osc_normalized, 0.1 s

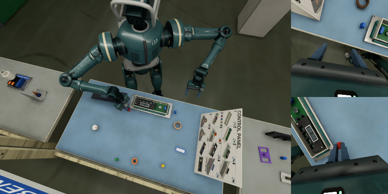R 357 -193 923, 27 25 -93, 69 -72 1, 11. L 369 299 930, 32 -14 -94, -42 -91 -1, 77. Base. Camera 698 -118 1873, -39 7 -92, 23 97 -2

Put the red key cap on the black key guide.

[-0.025, 0.149, 0.000, -0.002, 0.000, 0.064, 0.88, 0.000, 0.000, 0.000, 0.000, 0.000, 0.000, -0.39, 0.000, 0.000, 0.000]
